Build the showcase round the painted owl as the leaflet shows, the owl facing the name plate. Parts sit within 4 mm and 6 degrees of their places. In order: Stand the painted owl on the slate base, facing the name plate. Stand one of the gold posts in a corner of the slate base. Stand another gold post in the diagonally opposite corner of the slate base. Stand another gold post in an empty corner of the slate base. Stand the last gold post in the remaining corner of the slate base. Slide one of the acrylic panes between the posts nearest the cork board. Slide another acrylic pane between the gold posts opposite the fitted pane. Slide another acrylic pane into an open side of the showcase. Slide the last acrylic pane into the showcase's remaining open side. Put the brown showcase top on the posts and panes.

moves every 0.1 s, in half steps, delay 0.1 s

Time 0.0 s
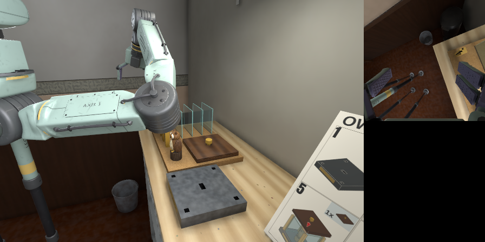C521 R451532443471589535595531497120e486531351

hold
B495502502
B484506505
B469512510
B456517515
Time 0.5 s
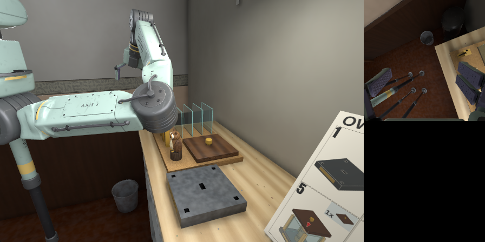C521 R444532446470589534595532499120e480531355

B449520517
B448520517
B455517515
B468512511
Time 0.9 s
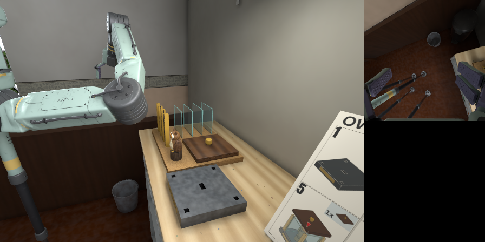C521 R418532458469589533595531503120e459531369

B485506505
hold
hold
hold
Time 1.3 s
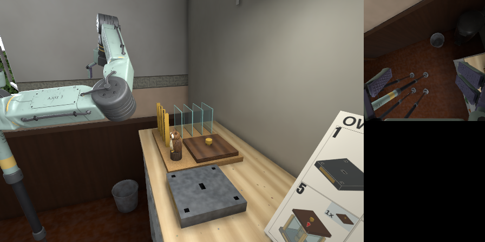C521 R413532460469589532595531504120e455530371

hold
hold
hold
R508500491502504499500
R515500482503508497500
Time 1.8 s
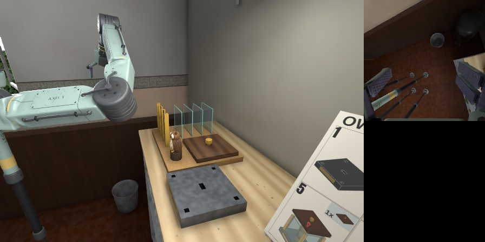C521 R413532460469589533595531504120e455531371

R528502468505516496500
R535504459507524496500
R545504450510532493500e493514414
R550502446511534490500e488512411
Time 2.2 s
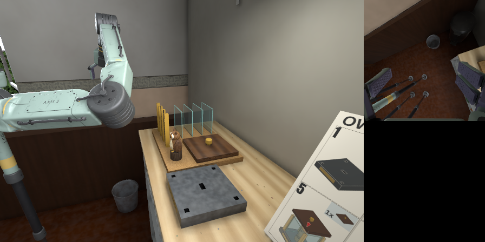C521 R419532453477588540595529492120e455534358

R551502444510536491500e485514413
R552504446510536491500e482518418
R552504447509536489500e479516421
R554504447509534489500
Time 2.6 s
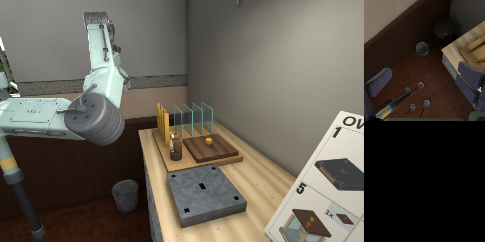C521 R429533443493586550593524473120e452536344

R556506446508534487500
R557506448506534487500
R556506446506536487500e468514433
R558506446506536486500
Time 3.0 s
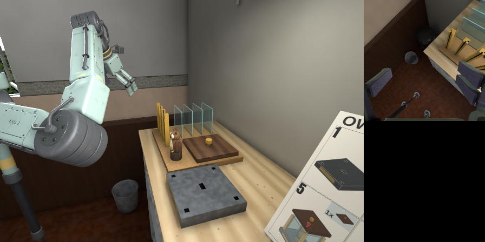C521 R440534432513583555586518452120e446541330

R556506446506536486500
R556506446504534486500
R556506444504534486500
R553508443501534485500
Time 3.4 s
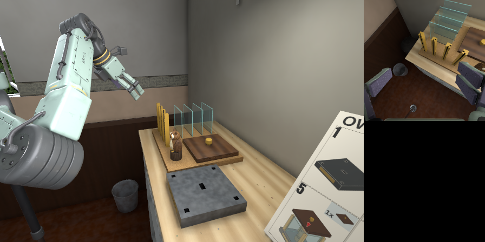C521 R452535420535578552572513432120e439544318

R553508443501534485500
R554510441501536483500e463506457
R554512439501536483500
R551512437499534484500
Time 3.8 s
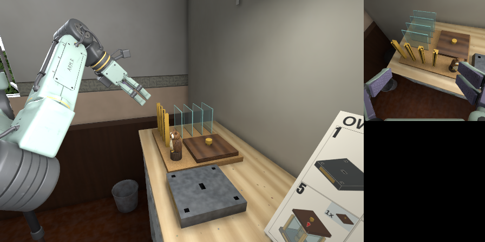C521 R464537406558571540551506414120e430547307

R547512443498532486500
R544512448498530486500
R531510460499520490500
R521508472498512494500
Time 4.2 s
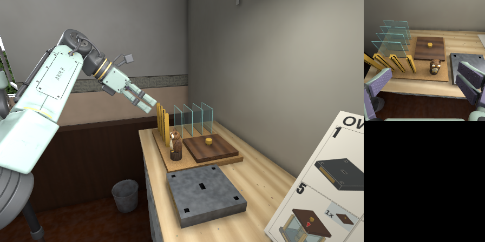C521 R473540394571565525532501405120e424549303

R510504486
hold
hold
R506506500500502500460
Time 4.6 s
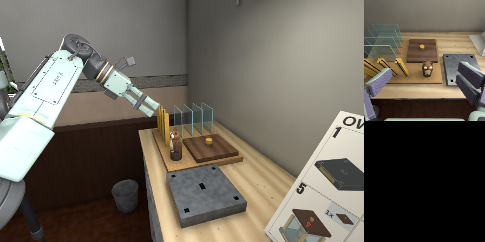C521 R475540392573564522529500404120e424550302

R515514501500502500460
R530528503500500500460
R543540503500498500460
R556554505500498500462
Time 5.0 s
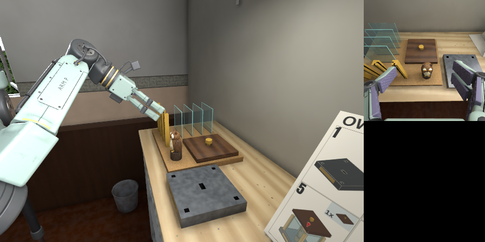C521 R480544392573564522529500404102e423552303

R561560508
R557558509
R549550509
R534536508
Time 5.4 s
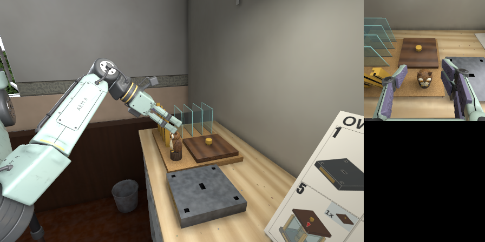C521 R493557394573565522529500404068e423561305

R521522506
R509510501
hold
hold
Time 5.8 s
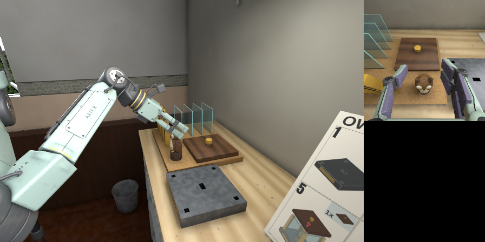C521 R496560394573564522529500404068e423563305

hold
R501510502
R501522502
R500544500
R498560501
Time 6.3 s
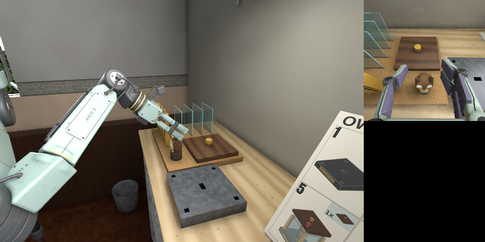C521 R496563394573564522529500404068e422564305

R498566501
R500558500
R500546500
R500532500
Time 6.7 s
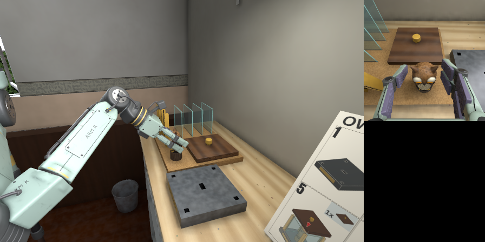C521 R495575394573564522529500404068e417572305

R500516500
hold
R500500500500498500500
R500500500500498500473
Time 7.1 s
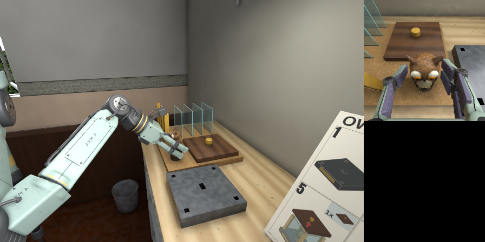C521 R496579395573564522529500404068e415574305

hold
hold
hold
hold
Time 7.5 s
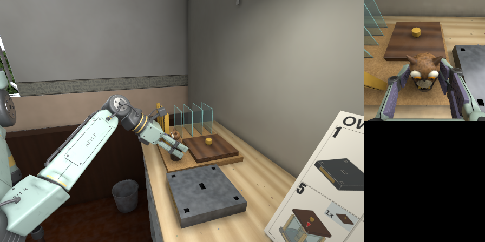C521 R496579394573564523530500405052e415574305

hold
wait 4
R502498499
hold
hold
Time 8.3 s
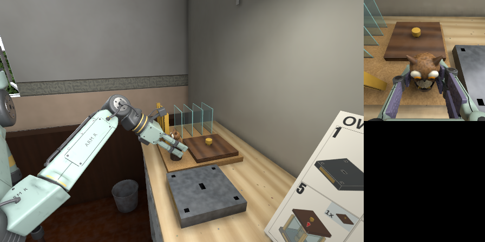C521 R496579394573564523530500405044e415574305

hold
R500488500
R499474498
R502456493
R507444483
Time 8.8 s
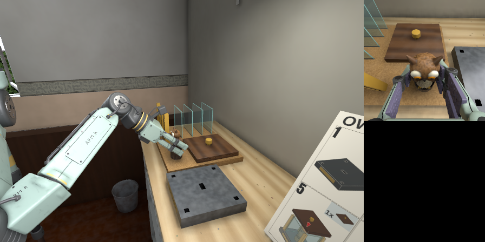C521 R496577394573564523530500405044e416573305

R522442457
R535448432500502500500
R543468413
R546490408
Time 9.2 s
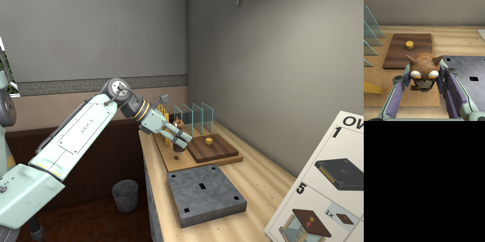C521 R500566386573565523529500404044e416566301

R547510403
R545522406499502498500
R542528415
R537528427
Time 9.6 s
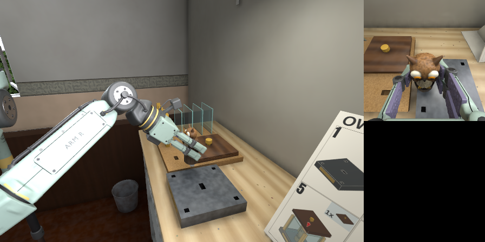C521 R509567367573564522529500404044e407567296

R527520447
R516512465
R508504485
hold
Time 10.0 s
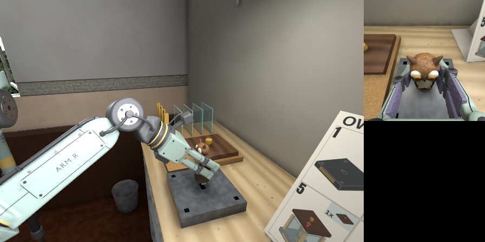C521 R515571354574564522529500404044e402570294

hold
R498500501
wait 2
R500502500
R498506501
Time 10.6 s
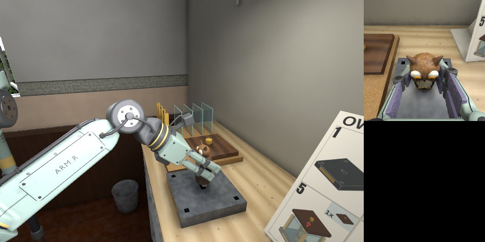C521 R515571354574564522528500404044e402570295

R498510501
R498510501
R498510501
R498510501
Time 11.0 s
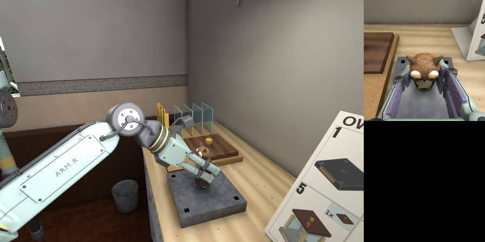C521 R515573354574564522528500404044e401571295

R500512500
R500512500
R500512500
R500508500
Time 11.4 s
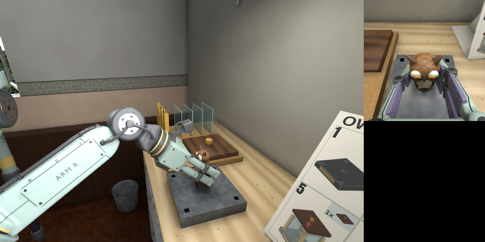C521 R515576354574564521528500404044e401573295

R500504500
hold
hold
R500502500500500500524
hold
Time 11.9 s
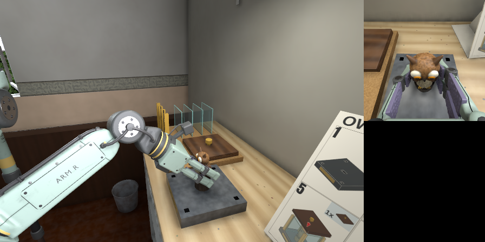C521 R515577354574564522528500404044e400573295

hold
hold
hold
hold
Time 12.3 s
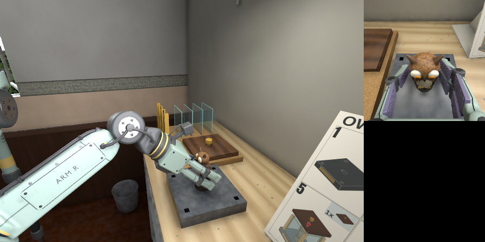C521 R515577354574564522528500404066e400574295

hold
hold
R491492497
R479482494
R462464487501500497500
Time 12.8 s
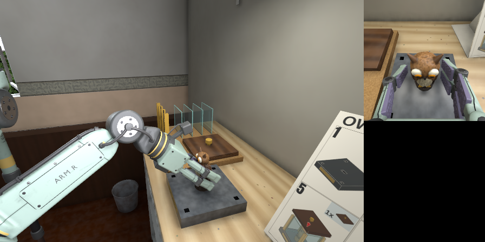C521 R513575354574564522528500404068e399573295

R450448482502500493466
R443432485505500488500
R444424495507498483500
R459424524508498479500
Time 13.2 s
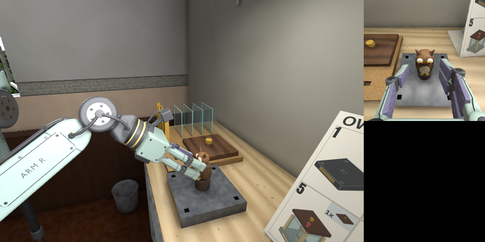C521 R503564351578558523528500404058e392573292

R477436554506498479500
R497458575507498481500
R507478575507498483500
R511492561506498486500
